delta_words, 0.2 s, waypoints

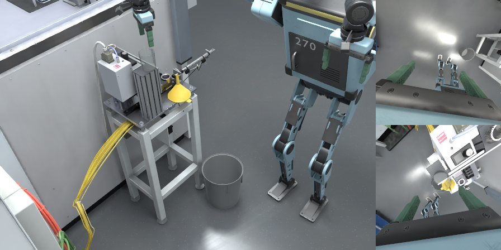R -227 788 1378, 0 100 1, -42 -1 91, 96. L 422 718 973, 0 100 0, -72 0 69, 110. Camera 1986, -5 68 73, 100 8 0

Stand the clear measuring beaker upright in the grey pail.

R left 5 down 3 near 7 tipnear 1 cw 1 tipright 1 L right 0
